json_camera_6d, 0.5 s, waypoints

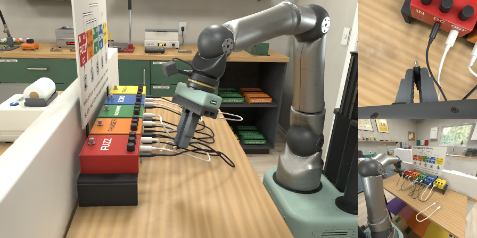R 7 49 712, -32 94 15, -53 -31 79, 10. Camera 409, 3 -94 -35
{"arm": {"position": [0.007, 0.049, 0.712], "rotation": [-0.784, -0.168, -0.598, -0.534, -0.309, 0.787], "gripper": 0.010}}

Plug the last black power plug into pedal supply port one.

{"arm": {"position": [-0.040, 0.016, 0.820], "rotation": [-0.919, -0.299, -0.258, -0.146, -0.351, 0.925], "gripper": 0.000}}
